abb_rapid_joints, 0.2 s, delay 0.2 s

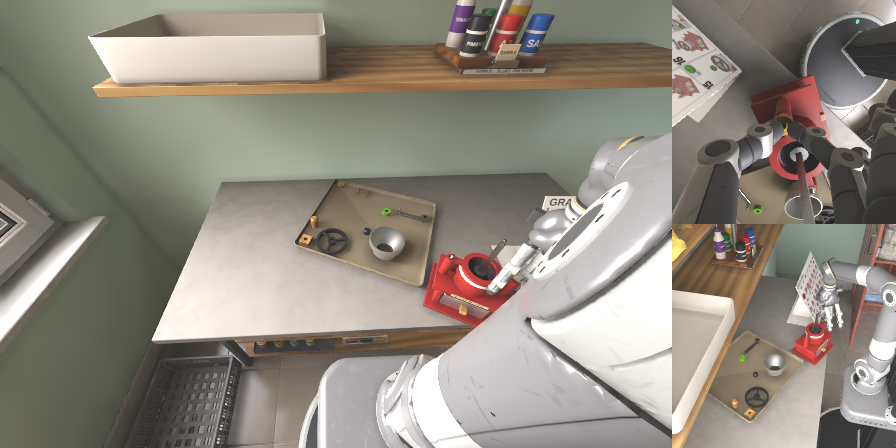R joints 41 -6 -9 118 -24 81 158, 297 -295 1025, 0 0 -100, -63 77 0, 4, tips 0 -13 176, 30 102 173, 0 14 179, -30 97 176. Torso joints 635. Base. Camera 18 154 1504, 68 -3 -73, -4 -100 0
MoveAbsJ [41.4,-6.0,-8.9,117.6,-24.4,81.0,157.8], vmax, fine, tool0;
g_MoveTo 3.6;
Set_thumb [0.0,-12.7,176.3];
Set_index [30.3,102.3,173.4];
Set_middle [0.0,14.1,179.2];
Set_ring [-30.3,97.1,175.7];
Set_torso [635.0];
Set_base [0.0,0.0,0.0];

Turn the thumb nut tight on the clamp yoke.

MoveAbsJ [41.7,-6.1,-8.7,117.8,-24.1,80.6,162.8], vmax, fine, tool0;
g_MoveTo 0.0;
Set_thumb [0.0,8.3,165.3];
Set_index [30.3,102.9,172.6];
Set_middle [0.0,-18.9,161.1];
Set_ring [-30.3,99.0,174.8];
Set_base [0.1,0.0,0.0];
